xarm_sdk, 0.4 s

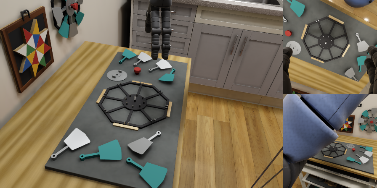R 581 -381 292, 0 0 -100, 0 100 0, 152, tips 0 -92 177, 15 90 178, -15 90 178. Base. Camera 753 295 609, -17 -77 -61, -98 16 7
arm.set_servo_cartesian([580.6, -381.4, 291.6, 180.0, -0.3, 180.0])
arm.set_gripper_position(850)
arm.move_thumb(0.0, -91.8, 176.7)
arm.move_index(15.2, 90.1, 178.2)
arm.move_middle(-15.2, 90.1, 178.2)
base.move(0.0, 0.0, 0.0)

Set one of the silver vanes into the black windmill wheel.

arm.set_servo_cartesian([580.2, -381.2, 292.0, 179.9, -0.1, 180.0])
arm.move_thumb(0.0, -91.7, 176.7)
base.move(-15.5, 63.1, 10.3)
